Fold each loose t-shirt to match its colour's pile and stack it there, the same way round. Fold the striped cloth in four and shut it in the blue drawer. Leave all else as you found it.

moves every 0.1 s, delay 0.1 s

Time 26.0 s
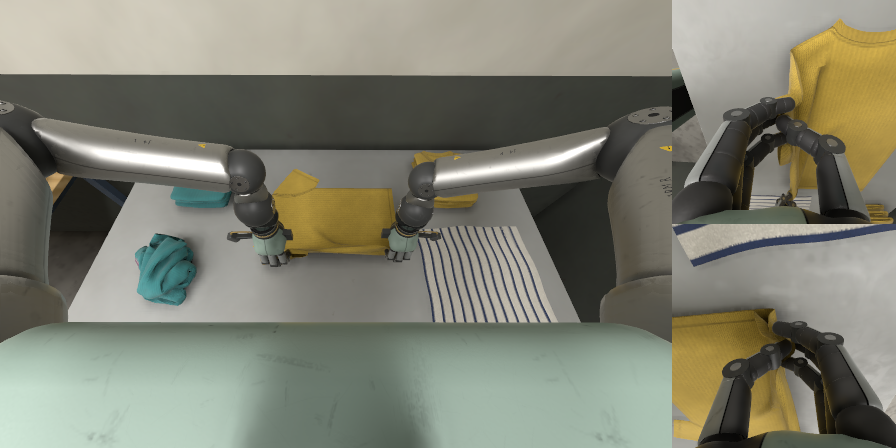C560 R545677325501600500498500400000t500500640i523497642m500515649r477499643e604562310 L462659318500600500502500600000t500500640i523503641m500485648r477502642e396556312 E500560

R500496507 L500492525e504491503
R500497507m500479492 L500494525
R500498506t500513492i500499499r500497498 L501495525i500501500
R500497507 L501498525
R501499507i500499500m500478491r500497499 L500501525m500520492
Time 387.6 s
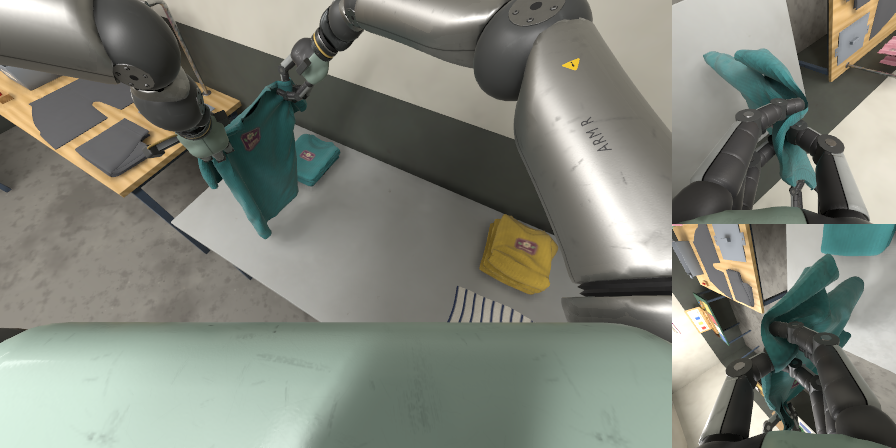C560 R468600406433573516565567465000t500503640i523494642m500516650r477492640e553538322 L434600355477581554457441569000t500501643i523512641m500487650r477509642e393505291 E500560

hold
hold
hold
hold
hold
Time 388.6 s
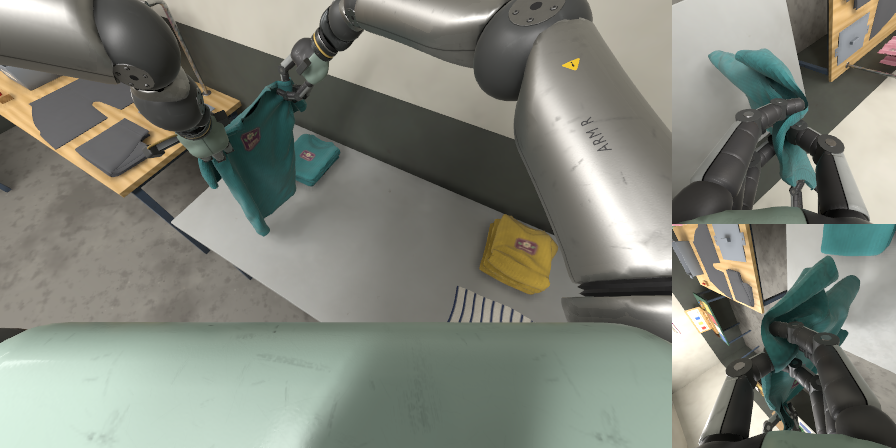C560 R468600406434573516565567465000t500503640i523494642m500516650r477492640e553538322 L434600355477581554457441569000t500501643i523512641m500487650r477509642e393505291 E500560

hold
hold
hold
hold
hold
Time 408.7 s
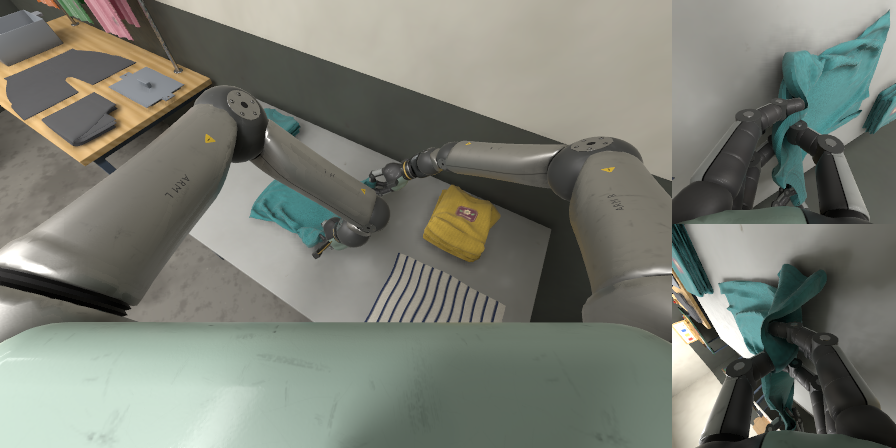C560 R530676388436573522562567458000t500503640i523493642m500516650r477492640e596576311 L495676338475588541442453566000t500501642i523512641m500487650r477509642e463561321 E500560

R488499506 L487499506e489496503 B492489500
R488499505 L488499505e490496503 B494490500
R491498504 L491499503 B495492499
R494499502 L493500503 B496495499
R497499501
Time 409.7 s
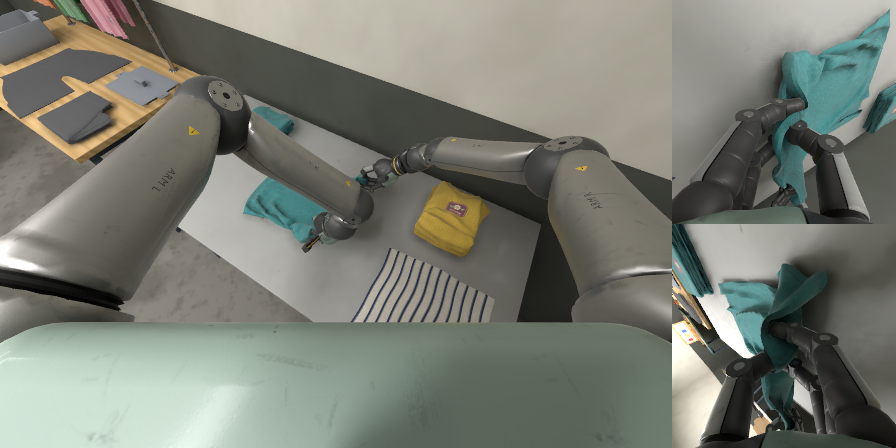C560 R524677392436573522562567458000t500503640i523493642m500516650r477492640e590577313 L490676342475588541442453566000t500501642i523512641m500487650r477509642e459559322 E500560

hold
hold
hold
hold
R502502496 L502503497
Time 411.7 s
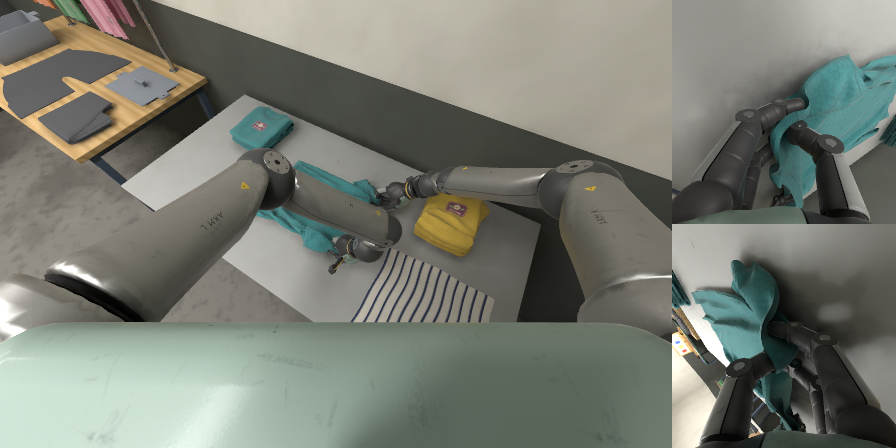C560 R538693382441576528563564456000t500503640i523493642m500516650r477492640e598584308 L504694333470588537437453562000t500501642i523512641m500487650r477509642e471582313 E500560

hold
hold
hold
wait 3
Rt500509494i500502500m500478491r500502501 Lt500486491i500497501m500520491r500500499
Rt500496500i500512503m500488494r500512504 Lt500499497i500485504m500510494r500488503
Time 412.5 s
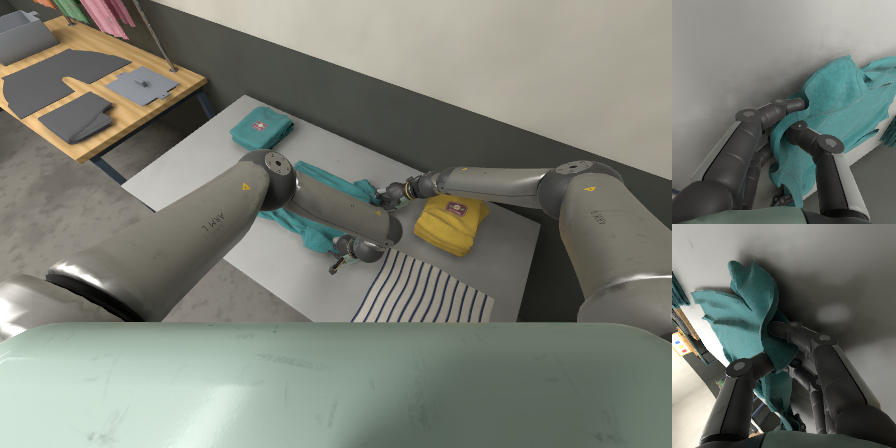C560 R538693382441576527563564456000t500503640i523493641m500516650r477493641e598584308 L504694333470588537437453562000t500501642i523512641m500487650r477509642e471582313 E500560

Rt500481504i500520504m500500496r500517504 Lt500515502i500479505m500497497r500478505
Rt500476505i500523504m500505497r500521504 Lt500520503i500477504m500493497r500475504
Rt500475505i500517503m500506498r500521504 Lt500522503i500484502m500492498r500479502
Rt500486502m500506499r500519502 Lt500512502i500487502r500489501
Rt500494501r500511502 Lt500505500i500492501m500498500
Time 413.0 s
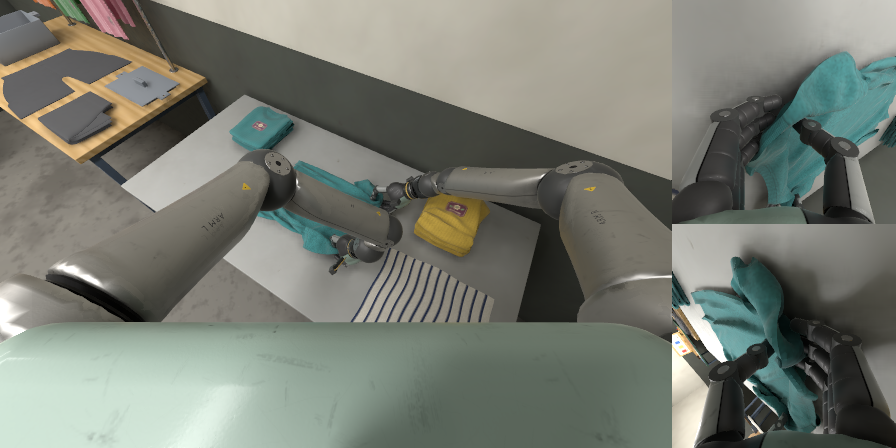C560 R538693382441576528563564456024t500479645i523518646m500520646r477519646e598584308 L504694333470588537437453562023t500521645i523485646m500480646r477481646e471582313 E500560

Rt500499500m500501500r500502500
Rt500501500m500499501r500497500
hold
Rm500499500
hold
hold
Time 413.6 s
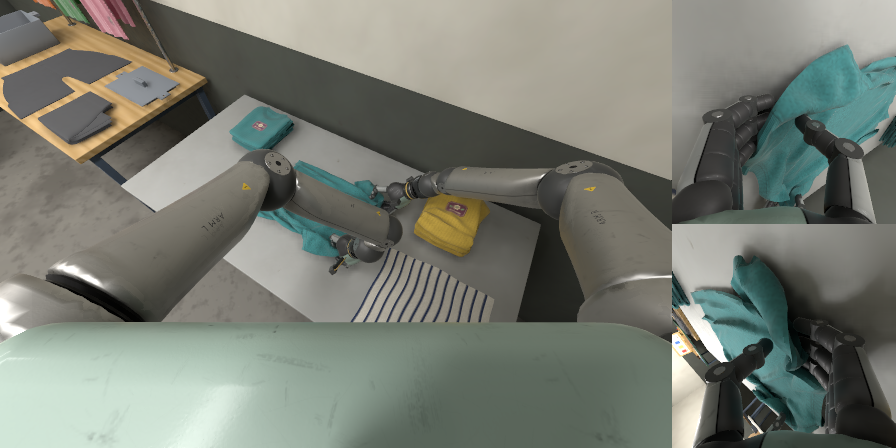C560 R538693382441576528563564456024t500478645i523519647m500520647r477520647e598584308 L504694333470588537437453562024t500522644i523480647m500480646r477480647e471582313 E500560

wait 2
R504495496 L503494495
R510491493 L507488491
R514488491 L509484489
R514486490 L509482489i500499500
R513483493 L506480491499500500500
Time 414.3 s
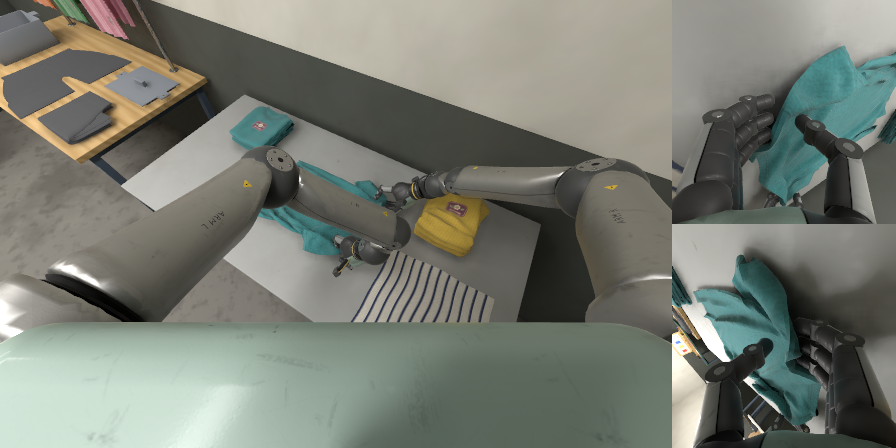C560 R543689379441576528563564456024t500478645i523519647m500520647r477520647e605579305 L508688329470588537437453562024t500522644i523480647m500480646r477480647e473580313 E500560

R510482495500500499500t500498500i500502500m500502500r500502500 L503479494498501499500t500502500i500498500m500498500r500498500
R506479497499502496500 L499478497495501497500i500498500e492477510
R503477498497503493500i500502500 L497477498492501496500m500498500r500498500e488471512
R502475499496503492500t500497500i500503500m500502500r500502500 L496477498491502496500t500503500i500497500m500497500r500497500e482473512
R502474499496503493500t500498500i500502500 L496478498491502495500t500502500i500498500m500498500e479475511
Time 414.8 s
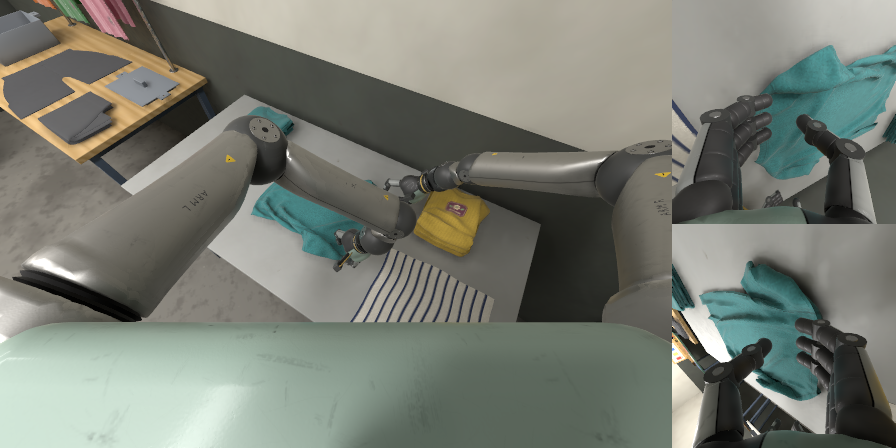C560 R548678378449582527566557452028t500476645i523522647m500522647r477522647e610568305 L508676327476593528437463568029t500524645i523477647m500478646r477478647e468568319 E500560

R502474500497504493500t500497500i500504500m500503500r500503500 L496478499492501495500t500503500i500497500m500497500r500497500e480477509
R501474500497504493500t500499500i500502500m500502500r500502500 L496478499492501496500e482478507
R500475499497503493500t500497500i500503500m500503500r500503500 L496480498492502496500t500503500i500497500m500497500r500497500e481481506
R499476500497503494500t500498500i500501500m500501500r500501500 L495482499493502497500i500498500m500498500r500498500
R499479500497502495500t500496500i500503500m500503500r500503500 L494485500494501497500t500503500i500498500m500497500r500497500
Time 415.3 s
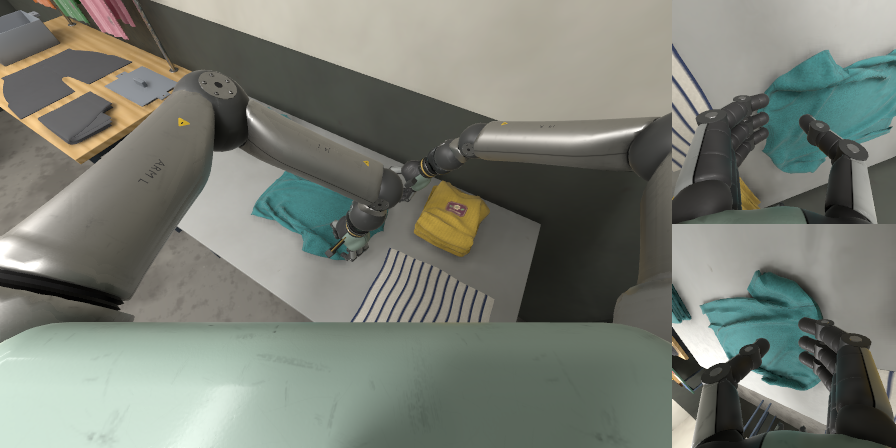C560 R549664378461589525569546444035t500473645i523526647m500526647r477526647e610557306 L506665326483598515437478574036t500528645i523474647m500474647r477474647e457556323 E500560

R499482500498502496500 L495488500495500497500i500498500m500498500
R499490499499501497500t500498500 L497493499
R499496499 L499497499499500500500
hold
hold
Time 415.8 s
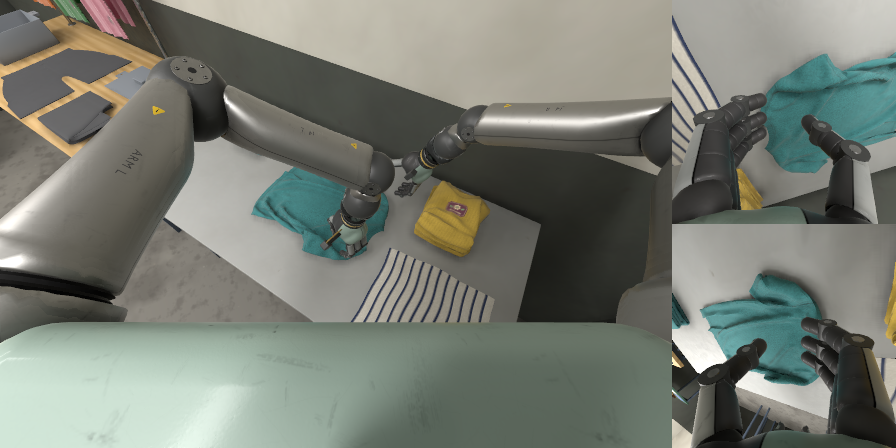C560 R549660378466591524570542442040t500470645i523528647m500528647r477528647e610553307 L506662326486598510436483575040t500530645i523472647m500472647r477472647e453554323 E500560

hold
hold
L498500499
L498500499
hold
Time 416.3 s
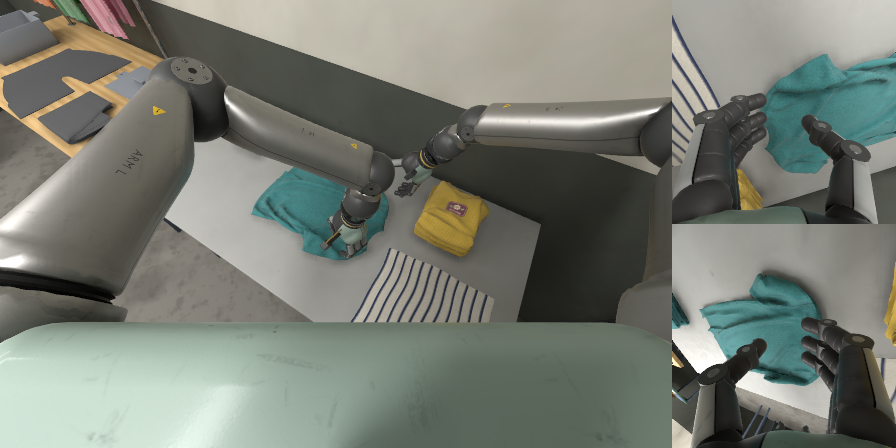C560 R549660378466591524570542442040t500470645i523528647m500528647r477528647e610553307 L505663326486598510436483575040t500530645i523472647m500472647r477472647e453554323 E500560

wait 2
B501504496
B504512490
B507521483
B510530477
B513537471
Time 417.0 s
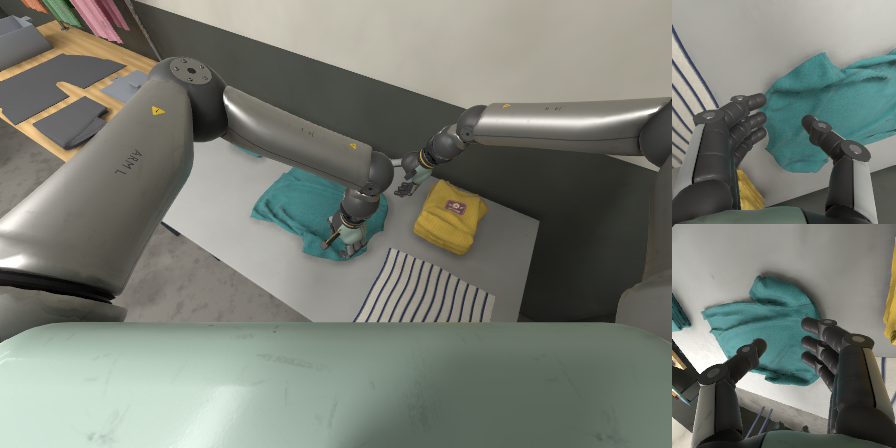C560 R548660378465591524570542442040t500470645i523528647m500528647r477528647e606553307 L504662327485598510436483575040t500530645i523472647m500472647r477472647e450554325 E500560

B516544465
B519550459
R500499499 B520554456
B522559452
B523562450
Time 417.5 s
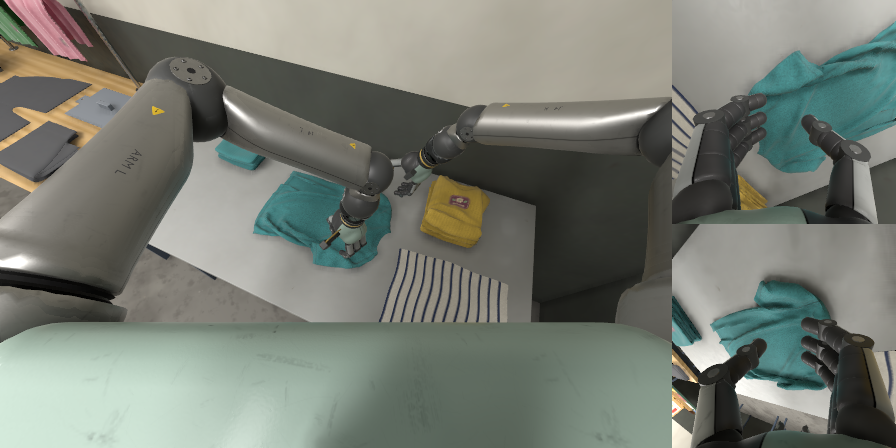C560 R549660378466591524570542442040t500470645i523528647m500528647r477528647e607553306 L505663327486598510436483575040t500530645i523472647m500472647r477472647e451554326 E500560

B524564448
B524564448
B524563449
B524563448
B522560450
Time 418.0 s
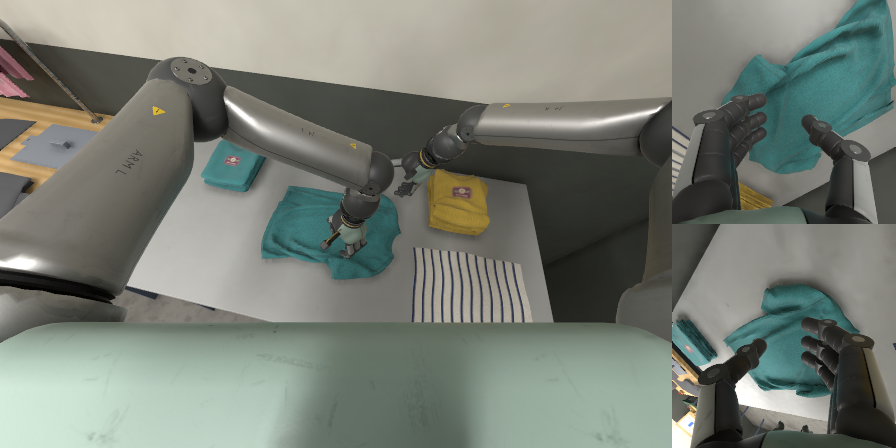C560 R549660378466591524570542442040t500470645i523528647m500528647r477528647e608553306 L505663327486598510436483575040t500530645i523472647m500472647r477472647e452554326 E500560

B520556455
B519551459
B517545463
B514539468
B511531475
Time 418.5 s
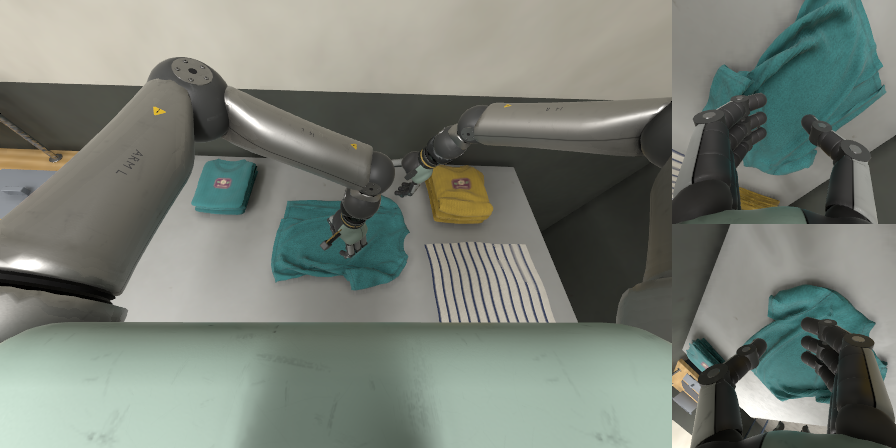C560 R550660378466591524570542442040t500470645i523528647m500528647r477528647e610553306 L506663326486599510436483575040t500530645i523472647m500472647r477472647e453554324 E500560

B508523481
B505515488
hold
hold
hold
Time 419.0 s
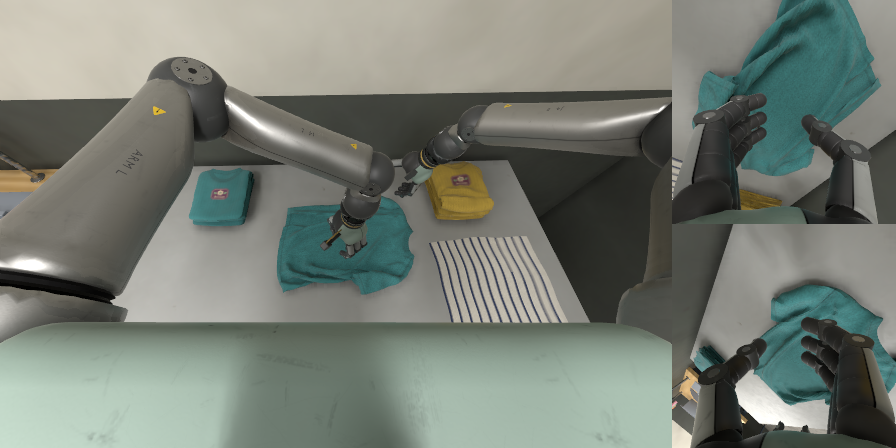C560 R550660378466591524570542442040t500470645i523528647m500528647r477528647e611553306 L506663326486599510436483575040t500530645i523472647m500472647r477472647e454554323 E500560

hold
hold
hold
R498497500499503499500 L490498505500503500500
R499496500499507499500 L483496510500505499500
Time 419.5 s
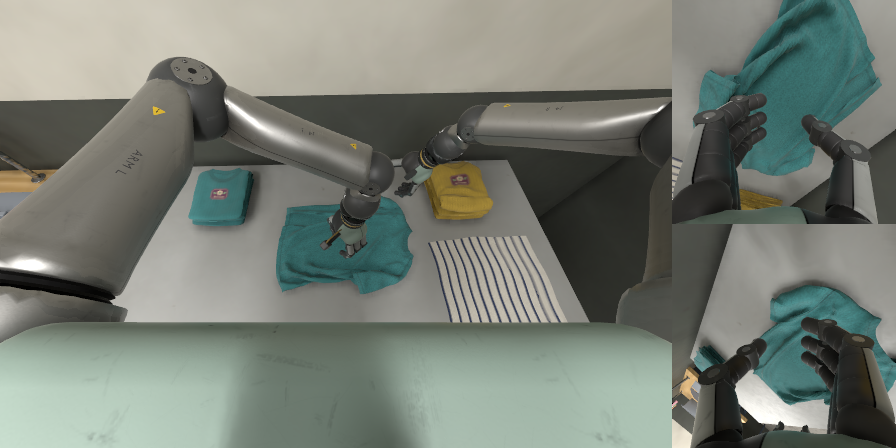C560 R549660378466591524570542442040t500470645i523528647m500528647r477528647e609553307 L505663327486598510437483576040t500530645i523472647m500472647r477472647e452554324 E500560

R498495501499509499500 L478494514500506499500
R498495501498510498500 L475494515500508499500
R498494501497511498500 L472494518500509499500
R498494501497511498500t500499500i500501500m500501500r500501500 L469494520500509499500m500499500
R498494502498512498500 L467493521500510499500
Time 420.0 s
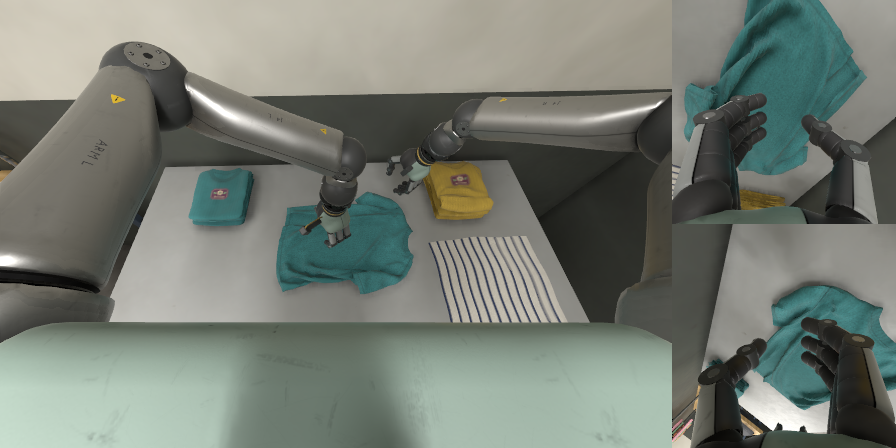C560 R549658379473593526559537428040t500470645i523528647m500528647r477528647e607552308 L492660336489599511448484584040t500530645i523472647m500472647r477472647e437549324 E500560

R498493503498513498500 L466492522500511499500
R498493502497514498500 L465492523500511499500e471489495
R498493502497515498500m500501500r500501500 L464492524500511499500t500501500i500499500r500499500e469487493
R499493503497515497500 L463492524500511499500
R499493502497514497500 L464492523500511499500
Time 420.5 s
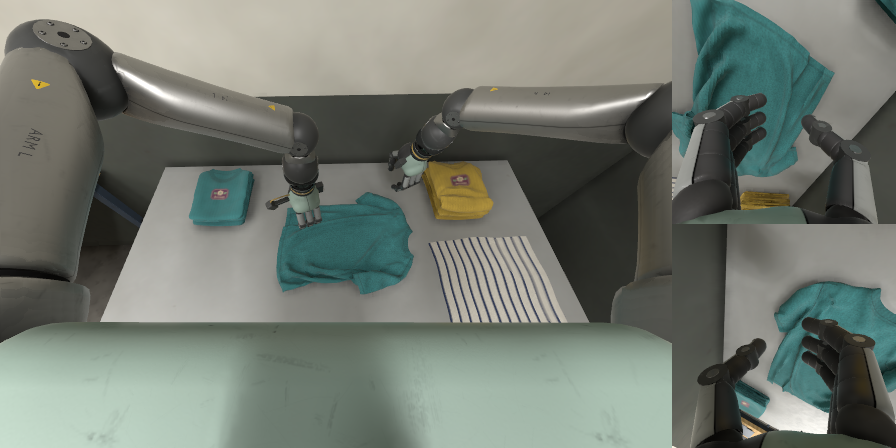C560 R549655381483595527539531413042t500470645i523529647m500529647r477529647e603551311 L474656349493599513466485593041t500530645i523471647m500471647r477471647e419543321 E500560

R498492503497514498500 L464492523500512499500
R498493502497513498500t500499500i500501500 L466493522500511499500t500501500i500499500m500499500e474503491
R499494502497513498500 L468493521500510499500e476505491
R499494502497512498500 L469494520500510499500
R499495502498511498500 L472494519500509500500
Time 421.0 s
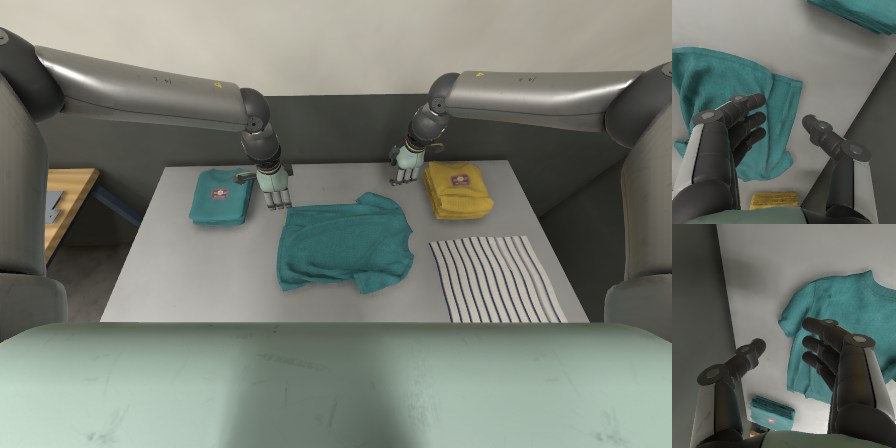C560 R549652383493597524516525404043t500469645i523529647m500529647r477529647e597550314 L456652362498599513486486598043t500531645i523470647m500471647r477471647e405542315 E500560

R499495501498510498500 L475494517500508500500
R500496501498509498500 L478494514501507499500
R500496501498507499500 L482495511501506499500
R500497499499504499500 L489497506500503500500
L497498501
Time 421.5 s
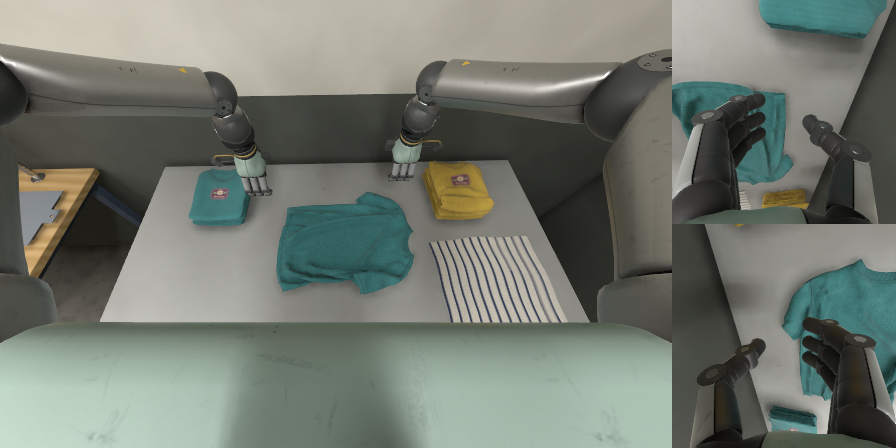C560 R549650384500598521501521402043t500469645i523530647m500529647r477529647e593549316 L444650371501599514499486599043t500531645i523470647m500470647r477471647e400540313 E500560

hold
L501499499
hold
R500499499
R501499499 L501499499
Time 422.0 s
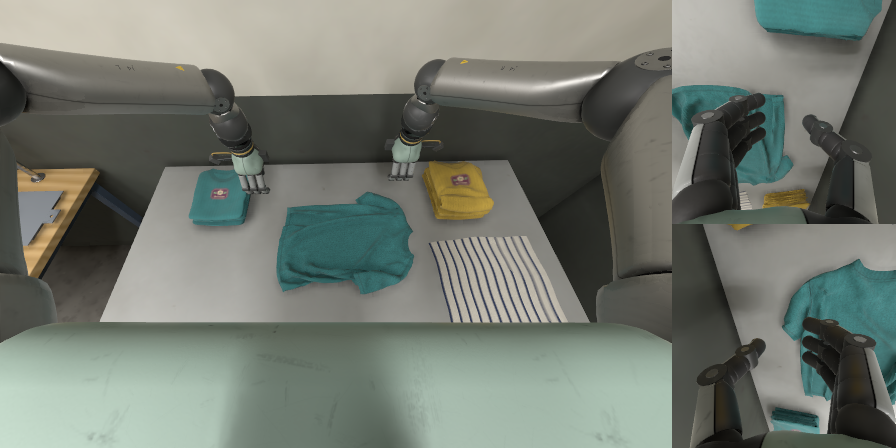C560 R549650384500598521501521402043t500469645i523530647m500529647r477529647e592549316 L444650371500599514499486599043t500531645i523470647m500470647r477471647e400540313 E500560

R502499499 L502499498
L502499498
hold
hold
hold
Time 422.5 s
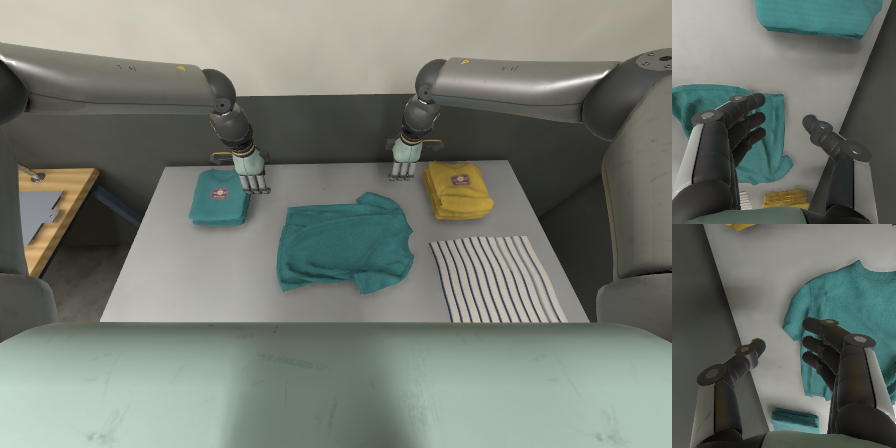C560 R549650384500598521501521402043t500469645i523530647m500529647r477529647e593549316 L444650371500599514499486599043t500531645i523470647m500470647r477471647e401540313 E500560

R500500499 L500500499
R500506499e496506502 L500506499e504507502
R500514498e496514501 L500514499e504515502
R500520498e497522501 L500520499e503523502
R501523499e497525501 L501522499e502525502
R501521499e497522501 L501520499e502522502
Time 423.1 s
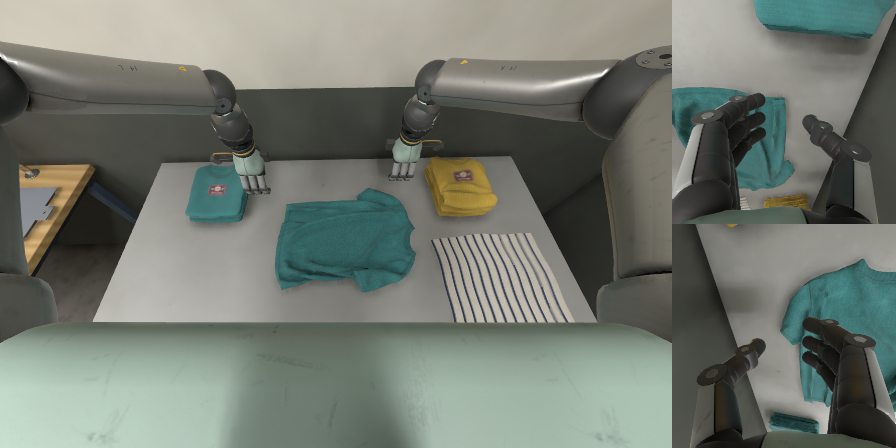C560 R549650384500598521501521402043t500469645i523530647m500529647r477529647e592549316 L444651371500599513499487599043t500531645i523470647m500470647r477471647e401541313 E500560

R500514499e498518501 L500514499e502517501
R500505498e497508501 L500505499
Re497502501
hold
hold
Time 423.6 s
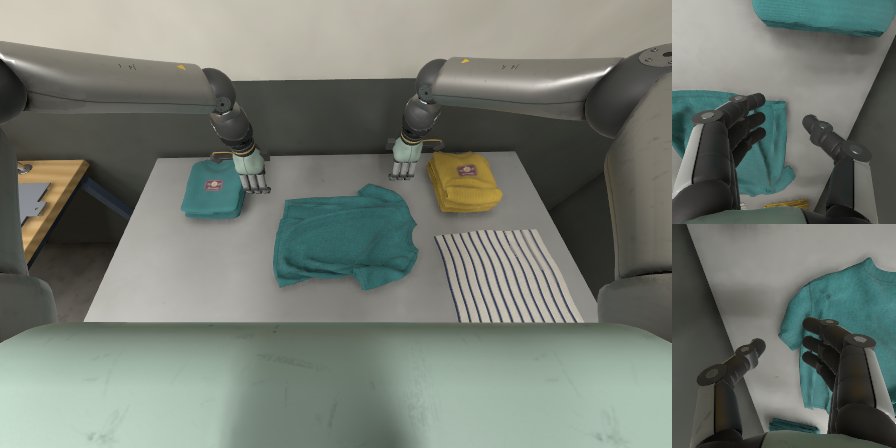C560 R549649384500598521501521402043t500469645i523530647m500529647r477529647e593548316 L444649371500599514499486599043t500531645i523470647m500470647r477471647e401540313 E500560

R500499500
R500500500500501500500 L501501499
R500504499498502501500 L507505500498500500500
R500508500496503501500 L513509502496500500500
R501513501494505501500 L518513503494500500500
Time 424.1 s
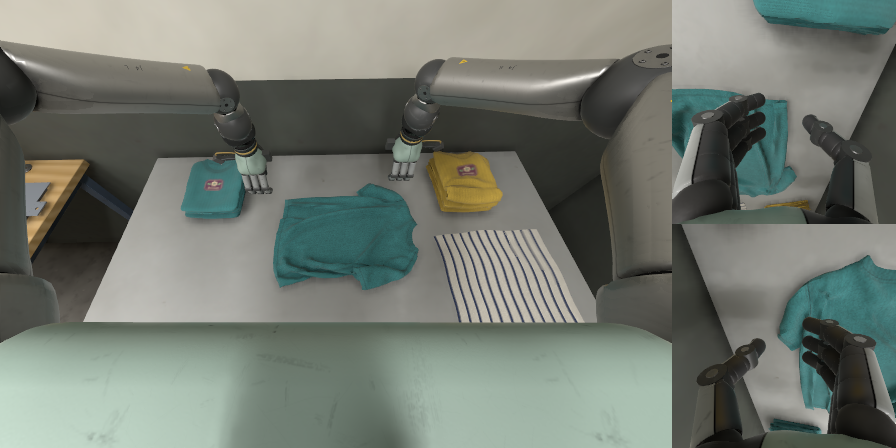C560 R549651385500598518498518402043t500469645i523530647m500529647r477529647e591550318 L447652372500599510499490599043t500531645i523470647m500470647r477471647e405542316 E500560

R501516501493506500500 L520516504494500500500i500501500r500501500
R501519501492506500500 L520520504493500500500t500499500m500501500
R500521501492507501500 L519522503493500500500
R500523500492507501500 L517523503493500500500t500497500i500502500m500502500r500502500
R501525499492507501500 L515524502492500500500t500499500i500501500m500501500r500500499
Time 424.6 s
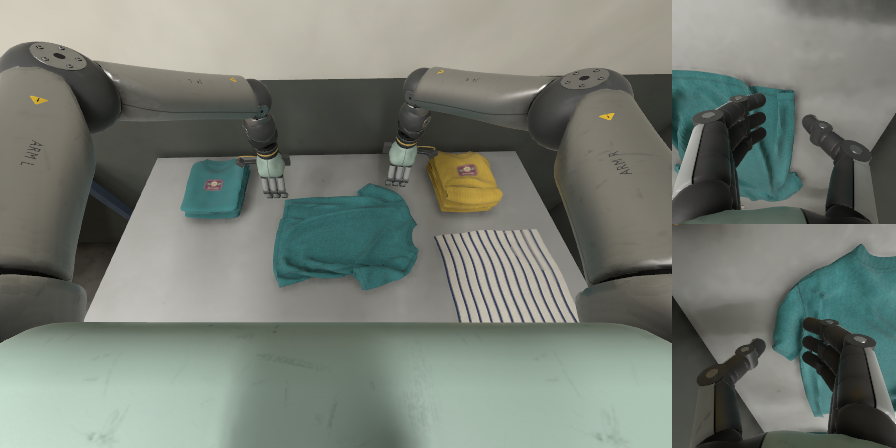C560 R549662385500600502486502401043t500469645i523530647m500529647r477529647e577559321 L458663374500600497499503600041t500530645i523471647m500471647r477472647e422552322 E500560

R501526500493506501500 L511526502493500500500e540532506
R500526500495505500500 L509526501495500500500r500499500e536532502
R499525499497504500500 L507525500497500500500e531533498
R499524498499503500500 L505523500e527533498
R500520498 L502521498499500500500
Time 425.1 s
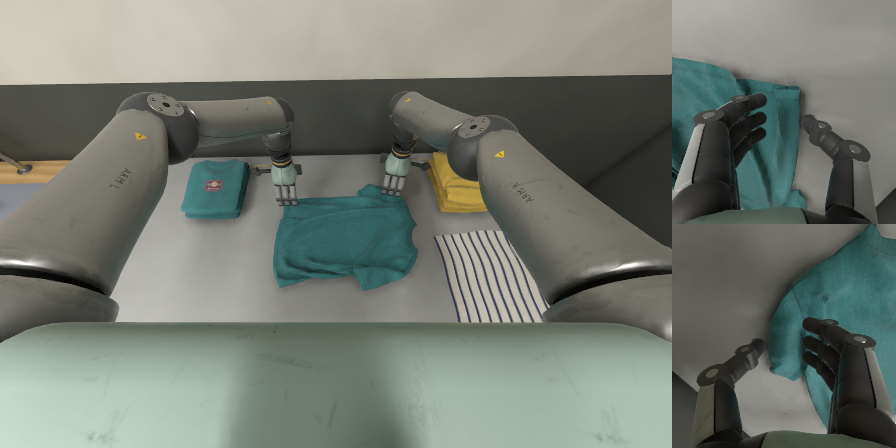C560 R549678386498600493477492403043t500469645i523530647m500529647r477529647e554577319 L463678375500599487499513599040t500530645i523472647m500472647r477471647e438568322 E500560

R501517497501501500500 L501518498
R502509497 L501509498
L501501498
R500498497
hold
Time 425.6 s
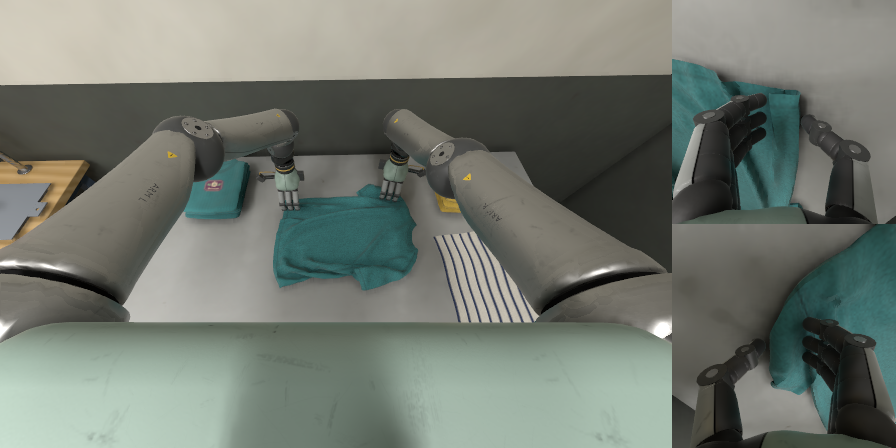C560 R549683386498600493476493403043t500469645i523530647m500529647r477529647e551581318 L463683375500599487499513599040t500530645i523472647m500472647r477471647e443574322 E500560

hold
hold
hold
R501498496 L499498496
hold
hold
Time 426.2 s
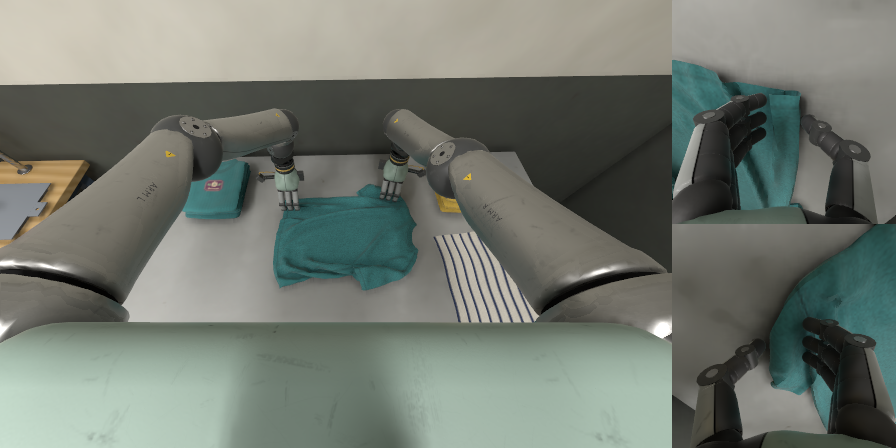C560 R549683386498600493476493403043t500469645i523530647m500529647r477529647e552581318 L463683375500599487499513599040t500530645i523472647m500472647r477471647e442573322 E500560

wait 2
R500499496 L500500497
R500501496 L500501497
R500502496 L499502497
R501502496 L499502497
R501502496 L500502496
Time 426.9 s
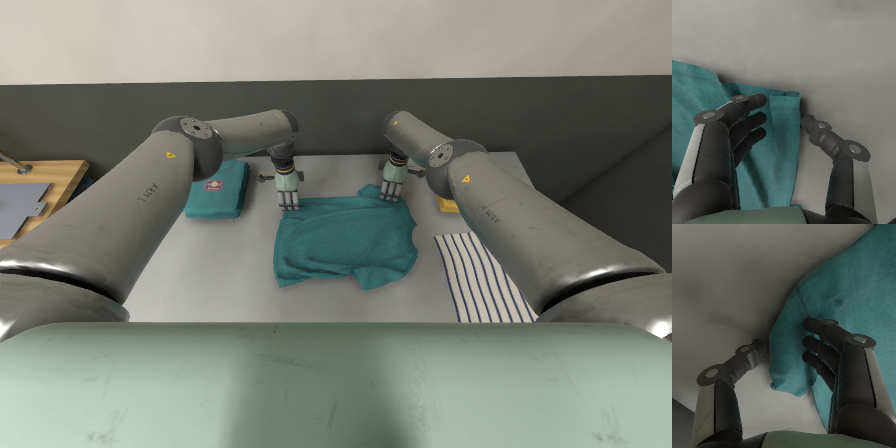C560 R549684386498600493476493403043t500469645i523530647m500529647r477529647e551583318 L463684375500599487499513599040t500530645i523472647m500472647r477471647e443574321 E500560

R500502496 L500502497
R500502496 L499502497
R500502495 L500502497
L500502497499500500500
R500502494
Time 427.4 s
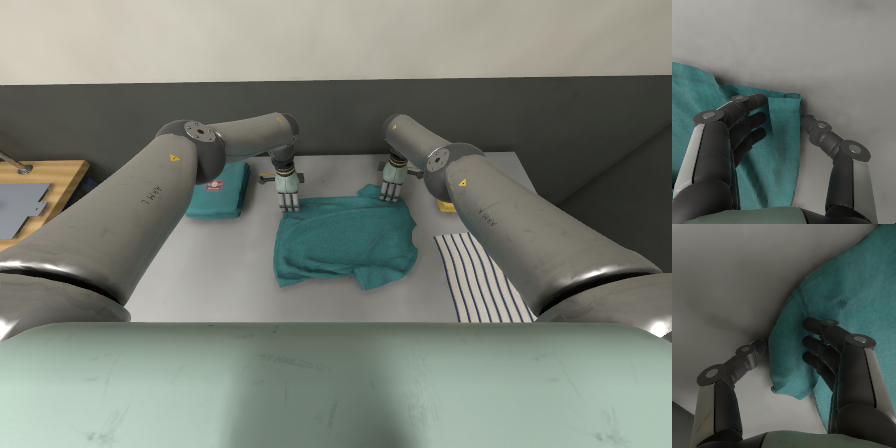C560 R549686387498600494476494403042t500470645i523530647m500529647r477529647e551583318 L463685375500599487499513599040t500529644i523472647m500472647r477471647e444576322 E500560

Rt500498501 Lt500501501
L499502496
R500503494 Lt500502501
hold
L500503496
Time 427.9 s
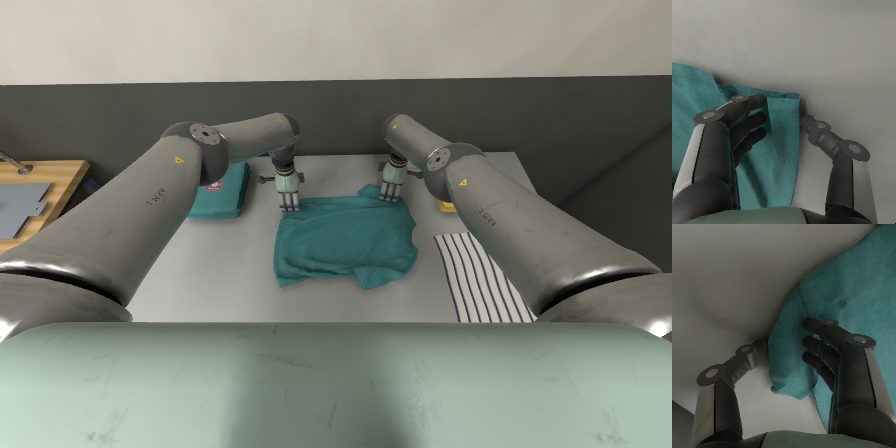C560 R549686387498600495476494403042t500470645i523530647m500529647r477529647e551583318 L463685376500599487500513599039t500529644i523472647m500472647r477471647e445576322 E500560

Lt500503501
Rt500497501
hold
Rt500500501i500498500m500498500r500498500 Lt500501501i500502500m500501500r500502500
R499502494t500501500 Lt500500501i500501500r500501500
R499502493t500506499i500496499m500497499r500496499 L499502495t500494499i500504499m500504499r500504499
R499502492t500513497i500493498m500494498r500493498 Lt500486496i500508498m500508498r500508498
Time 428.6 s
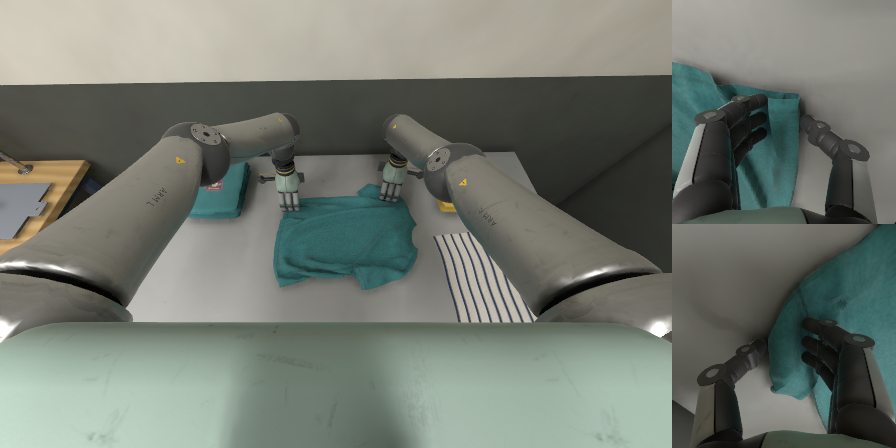C560 R549686387498600495476494403040t500470645i523528647m500528647r477527647e551583318 L463685376500599487499513599036t500527644i523474647m500473646r477473646e444576322 E500560

R499502491t500515496i500492498m500493498r500493498 Lt500478493i500512497m500512497r500512497
R499501490t500519494i500490498m500490498r500491498 Lt500479492i500512497m500512497r500512497
R500500491499500500500t500519494i500489498m500489498r500489498 L500499496t500484494i500510498m500510498r500510498
R500500492t500515495i500490498m500490498r500490498 L500499496t500491498i500507499m500507499r500507499
Rt500510496i500491498m500491498r500491498 L500501497t500497501i500505500m500505500r500505500
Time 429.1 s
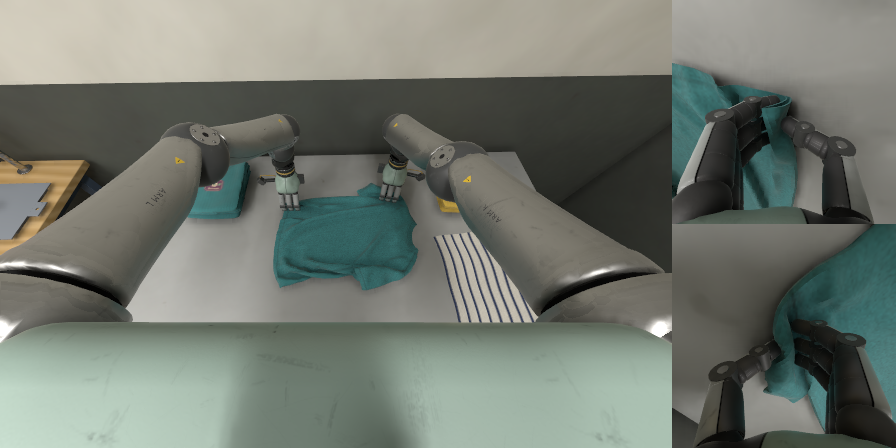C560 R549686385498600493476493403003t500494638i523514644m500514643r477514643e552583318 L463686375500599486500514599000t500504637i523489643m500487644r477488643e444576321 E500560

R500500494t500506499m500493499r500494499 L499501497m500505500
R500501493i500495500r500495500 L500501496t500498500i500503500m500506499r500503500
R500501493t500505499m500493499 L500502496t500497500m500506499
R500502493t500507498i500496500m500492499r500496500 Lt500495499i500503500m500507499r500503500
R500502493t500509496i500495499m500490498r500495499 Lt500493498i500504500m500508498r500504500
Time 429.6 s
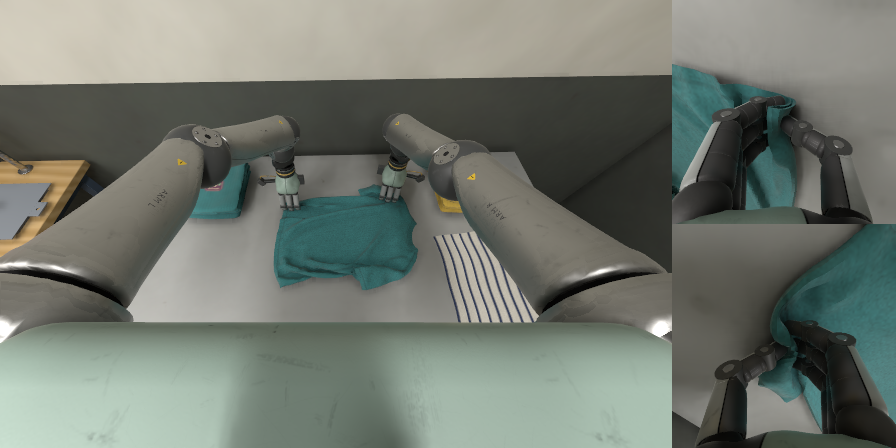C560 R549686384498600494476493403000t500495639i523507643m500513644r477507643e553582318 L463687375500599486499514599000t500504639i523493643m500487645r477492643e445577321 E500560

R500502493t500510496m500489498 Lt500491496i500505499m500510497r500505499
R500502493t500511495i500496499r500496499 Lt500489495i500506498m500512496r500505498
R499503493m500488497 Li500505498m500513496r500505498
Ri500497499r500497499 Lt500489495i500504499
R500502494t500512494m500487496r500497499 Lt500489494
